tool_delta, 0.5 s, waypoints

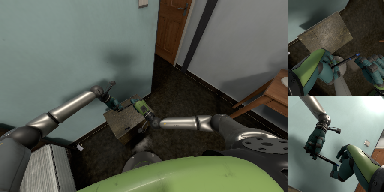R -84 598 366, -56 53 63, -37 -84 39, 14, tips 17 27 106, 17 67 108, 6 44 74, -10 40 66, -21 39 59. L -146 618 324, 71 50 -50, 17 -81 -57, 0, tips 18 -37 107, 19 -56 107, 6 -45 62, -10 -43 56, -22 -42 51. Camera 949, 0 81 59, 100 0 0

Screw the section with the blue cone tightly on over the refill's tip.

R501499500479494496501t500500501i500500500m500500500r500500500l500500500 L500503500481496496501t500495498i501507496m500500500r500500500l500500500
